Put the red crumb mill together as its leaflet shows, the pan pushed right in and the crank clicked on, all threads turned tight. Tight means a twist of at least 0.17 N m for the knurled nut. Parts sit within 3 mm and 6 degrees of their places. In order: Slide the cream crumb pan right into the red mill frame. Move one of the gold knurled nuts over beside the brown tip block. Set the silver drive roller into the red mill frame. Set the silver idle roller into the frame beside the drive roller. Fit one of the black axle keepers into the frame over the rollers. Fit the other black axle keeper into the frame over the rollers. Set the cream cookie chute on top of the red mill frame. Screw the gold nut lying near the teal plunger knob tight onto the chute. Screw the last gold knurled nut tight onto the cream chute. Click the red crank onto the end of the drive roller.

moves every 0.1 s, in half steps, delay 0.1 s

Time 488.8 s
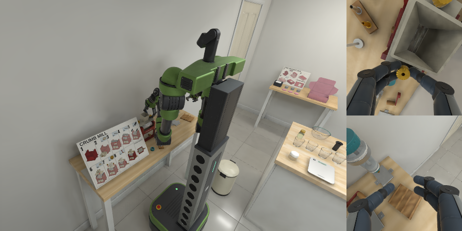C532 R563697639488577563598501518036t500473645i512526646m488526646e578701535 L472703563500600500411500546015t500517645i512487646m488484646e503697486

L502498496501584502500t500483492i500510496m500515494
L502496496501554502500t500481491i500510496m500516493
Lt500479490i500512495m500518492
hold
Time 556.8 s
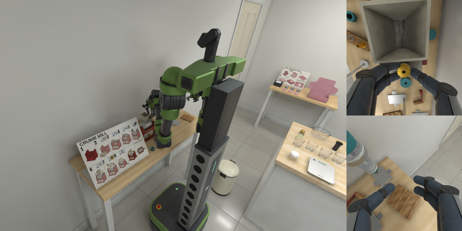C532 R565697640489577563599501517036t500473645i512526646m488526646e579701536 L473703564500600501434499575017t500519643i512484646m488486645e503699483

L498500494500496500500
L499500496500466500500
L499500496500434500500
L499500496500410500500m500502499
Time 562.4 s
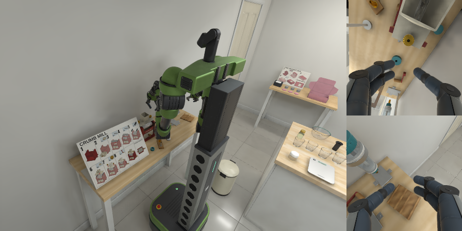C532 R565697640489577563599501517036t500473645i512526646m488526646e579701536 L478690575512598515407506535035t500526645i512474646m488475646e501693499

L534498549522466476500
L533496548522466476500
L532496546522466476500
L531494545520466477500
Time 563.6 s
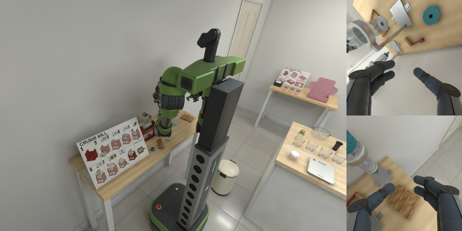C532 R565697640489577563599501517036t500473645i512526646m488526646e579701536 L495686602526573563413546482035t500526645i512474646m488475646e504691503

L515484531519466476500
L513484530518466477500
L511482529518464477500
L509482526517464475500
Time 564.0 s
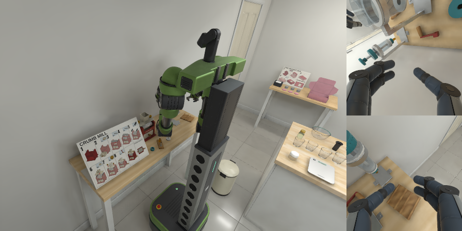C532 R565697640489577563599501517036t500473645i512526646m488526646e579701536 L497684608522563574425559472035t500526645i512474646m488475646e505691504

L508484524517464475500
L507484522517466475500
L504484519517466475500
L503484518515464474500
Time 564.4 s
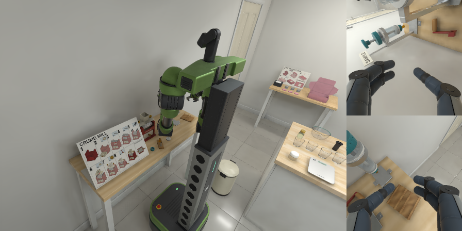C532 R565697640489577563599501517036t500473645i512526646m488526646e579701536 L498680614512552585444574463035t500526645i512474646m488475646e506691504

L502486516515464474500
L501486514514464475500
L500486513514466475500
L500488513513466473500
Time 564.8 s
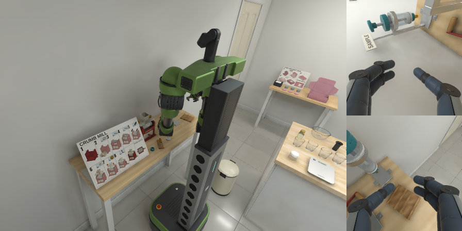C532 R565697640489577563599501517036t500473645i512526646m488526646e579701536 L498678617500543590466585459035t500526645i512474646m488475646e508690505

L500490510513464473500
L499490508513464473500
L499492506513464473500
L496494505511466472500
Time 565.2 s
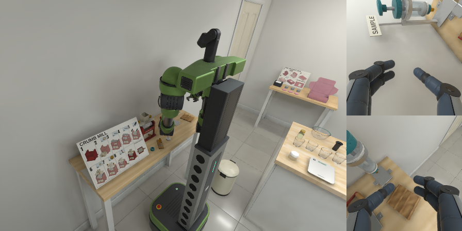C532 R565697640489577563599501517036t500473645i512526646m488526646e579701536 L498676620486538592489591461035t500526645i512474646m488475646e509690506

L497496502511466472500
R500498497 L497496502511466472500
L497498502510464473500
L497500500509464471500
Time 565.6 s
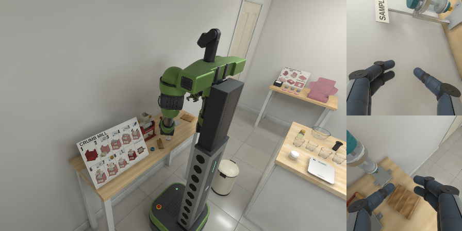C532 R565697640489577563599501517036t500473645i512526646m488526646e579701536 L497676621473535590513594467035t500526645i512474646m488475646e509689507

L499502498509466471500
L498504497507466470500
L498506497506466471500
L500508497506466471500
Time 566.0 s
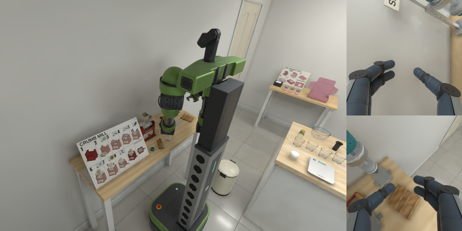C532 R565697640489577563599501517036t500473645i512526646m488526646e579701536 L496676621461537584536590477035t500526645i512474646m488475646e510689508

L500510497506466471500
L502512496506466471500
L502512496505466469500
L504514495505466469500
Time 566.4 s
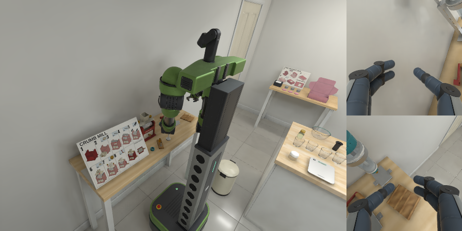C532 R565697640489577563599501517036t500473645i512526646m488526646e579701536 L496678621452542577553584487035t500526645i512474646m488475646e511688509

L505516496505466469500
L506518495503466470500
L506520495502466469500
L509520496502466469500
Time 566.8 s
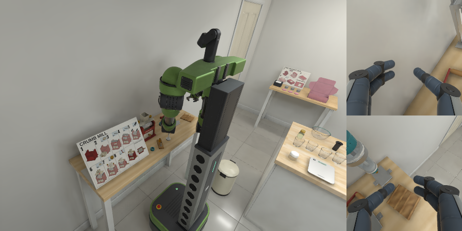C532 R565697640489577563599501517036t500473645i512526646m488526646e579701536 L496681621445551567569572502035t500526645i512474646m488475646e511687510

L509520496502466469500
L512522496499466468500
L513524498499468468500
L514526499499468468500
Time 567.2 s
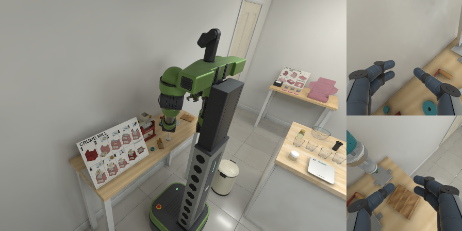C532 R565697640489577563599501517036t500473645i512526646m488526646e579701536 L498686620443561555580558518035t500526645i512474646m488475646e512686512

L514526499499468468500
L516526501498466467500
L516526501498466467500
L517528502496468468500
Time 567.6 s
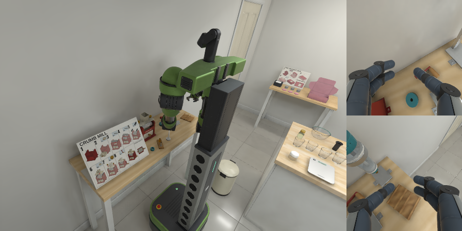C532 R565697640489577563599501517036t500473645i512526646m488526646e579701536 L501692620447575541584540536035t500526645i512474646m488475646e512684516

L518528504496468468500
L519528506496468468500
L519530506495468466500
L519532508493468468500
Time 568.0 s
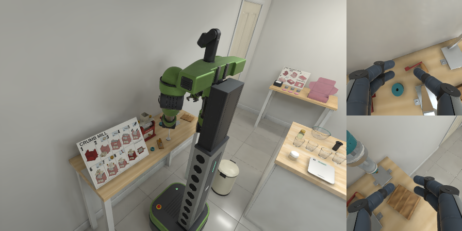C532 R565697640489577563599501517036t500473645i512526646m488526646e579701536 L504697621456585528582525552035t500526645i512474646m488475646e511682518

L520532510493468468500
L520534513493468468500
L518536514493468468500
L516538518493468468500
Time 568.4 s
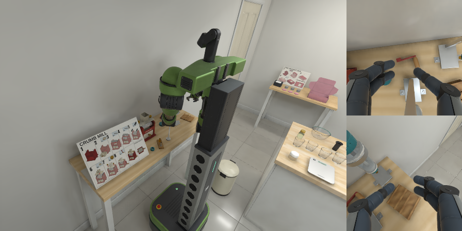C532 R565697640489577563599501517036t500473645i512526646m488526646e579701536 L508704623469594516573512567035t500526645i512474646m488475646e510679522

L514544519492470469500
L513552520492470469500
L508560521492470469500
L506578521493470470500
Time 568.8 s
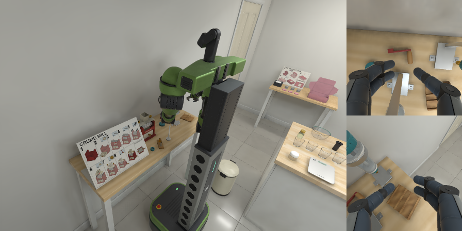C532 R565697640489577563599501517036t500473645i512526646m488526646e579701536 L511712627486599506561504579035t500526645i512474646m488475646e508676526

L502586519494474475500
L500566510495484484500
hold
L500508500
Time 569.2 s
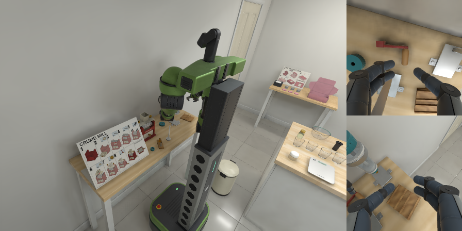C532 R565697640489577563599501517036t500473645i512526646m488526646e579701536 L512725630498600501550500587035t500526645i512474646m488475646e507673528

hold
hold
L500512497500498500500
L500526497
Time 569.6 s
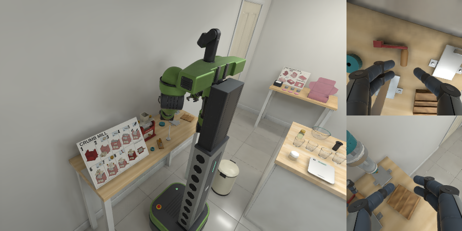C532 R565697640489577563599501517036t500473645i512526646m488526646e579701536 L512726631499600501549500587035t500526645i512474646m488475646e507673528

L500524497
hold
L500502497
hold
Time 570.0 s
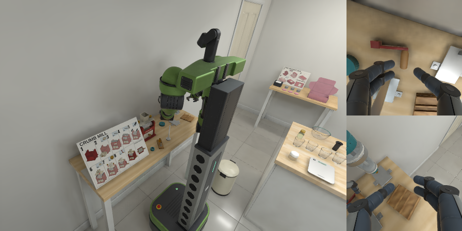C532 R565697640489577563599501517036t500473645i512526646m488526646e579701536 L512730631499600500548500588035t500526645i512474646m488475646e507673528

hold
L499506498502500499500
L499518498
L496532498500498497500
L496544498
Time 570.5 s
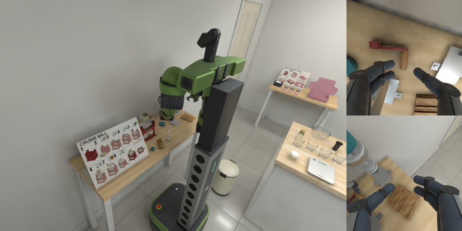C532 R565697640489577563599501517036t500473645i512526646m488526646e579701536 L512732631500600501548499588035t500526645i512474646m488475646e506673528

L496544498
L498538497
L499526498
L499516498
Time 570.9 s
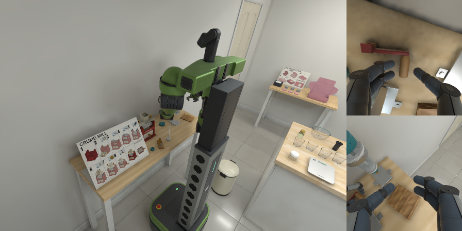C532 R565697640489577563599501517036t500473645i512526646m488526646e579701536 L511740631501600501547499588035t500526645i512474646m488475646e506672529

hold
L500502497
hold
Lt500497500i500503500m500503500
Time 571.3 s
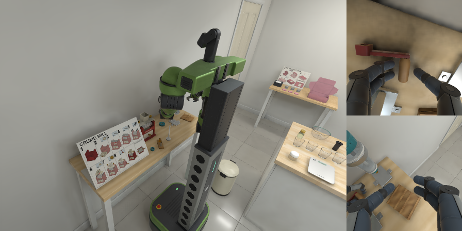C532 R565697640489577563599501517036t500473645i512526646m488526646e579701536 L511741631501600501547499588035t500526645i512474646m488475646e506672530

Lt500489500i500511500m500511500
hold
Lt500493500i500507500m500507500
Lt500493497i500506498m500506498
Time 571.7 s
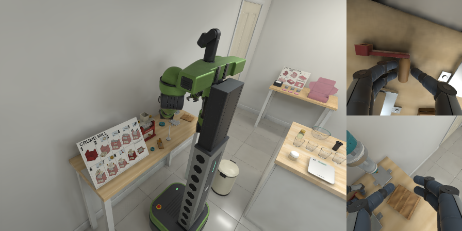C532 R565697640489577563599501517036t500473645i512526646m488526646e579701536 L511741631501600501547499588019t500518645i512482646m488483647e506672530

Lt500481491i500514494m500515494
Lt500471483i500523489m500524489
Lt500471483i500524489m500525488
Lt500471484i500525489m500526488
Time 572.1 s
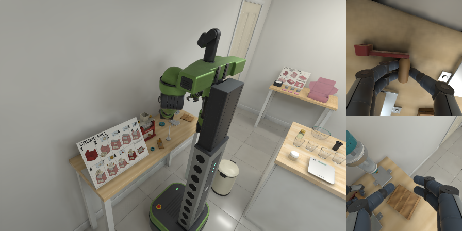C532 R565697640489577563599501517036t500473645i512526646m488526646e579701536 L511741631501600501547499588015t500515644i512483646m488484646e506672530

L500490497
L499480496i500525488
L499466496
L499456496
